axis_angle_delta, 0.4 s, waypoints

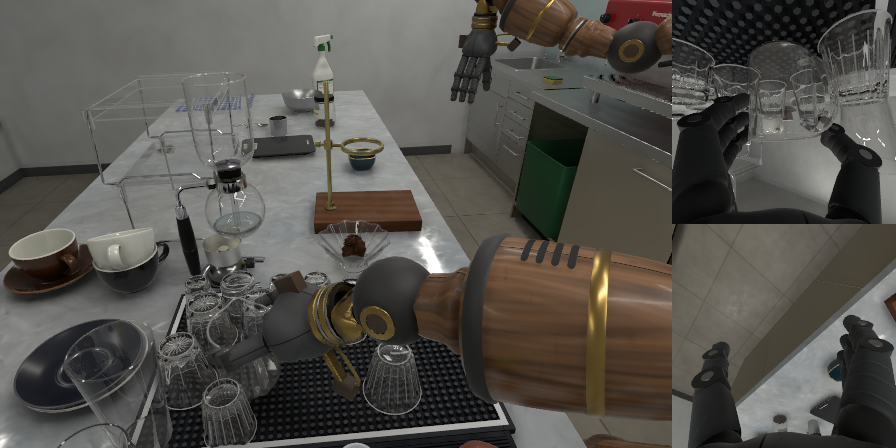R 699 -237 214, 0 0 -100, 0 100 0, 126, tips 0 -75 145, 23 74 147, 0 74 147, -23 74 147. L 581 640 93, 81 14 -57, -10 99 11, 75, tips 0 46 145, 23 -45 147, 0 -47 147, -23 -43 147. Camera 242 855 468, 57 -65 -50, -76 -65 -3

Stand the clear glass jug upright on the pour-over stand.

right position: 0.0 0.0 0.0
left position: 0.0 0.0 2.2; gripper: 6.0; thumb: 0.0 -1.5 -0.2; index: 0.0 1.1 -0.1; middle: 0.0 1.1 -0.1; ring: 0.0 1.1 -0.1
